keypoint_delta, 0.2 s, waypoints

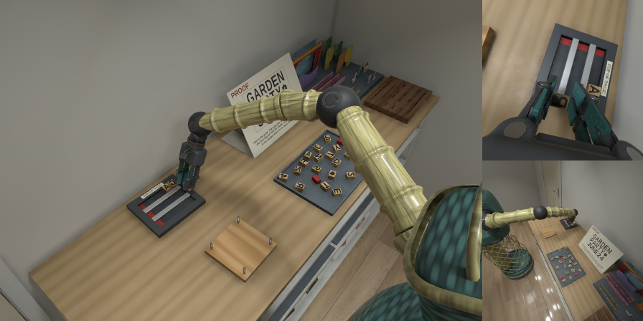R -196 1050 940, -28 91 -32, -73 1 68, 31. Base. Camera 1149, 0 71 71, 100 -1 0

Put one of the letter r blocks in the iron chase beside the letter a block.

R421510499492501507504499497 B500500500
